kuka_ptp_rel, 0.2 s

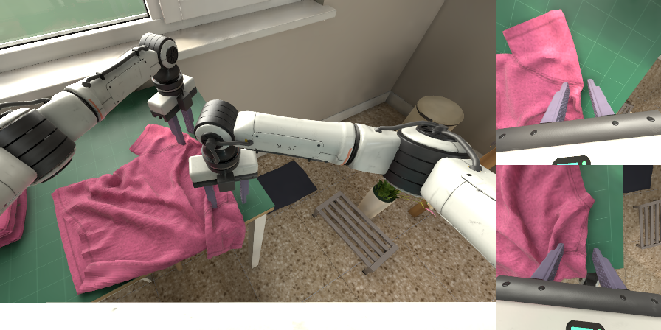R joints 65 4 -84 87 -115 92 70, 400 47 777, 0 0 -100, 18 -98 0, 62. L joints 69 13 -64 42 61 -88 -93, 617 186 777, 0 0 -100, 89 -46 0, 40. Torso joints 337. Base. Head 0 55. Camera 142 0 1295, 57 0 -82, 0 -100 0

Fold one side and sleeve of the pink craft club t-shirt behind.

R: PTP_REL {A1 -0.28, A2 -0.03, A3 -0.25, A4 -0.39, A5 -0.24, A6 -0.40, A7 -0.23}
L: PTP_REL {A1 -0.14, A2 -0.34, A3 -0.03, A4 -0.87, A5 -0.09, A6 0.50, A7 -0.43}
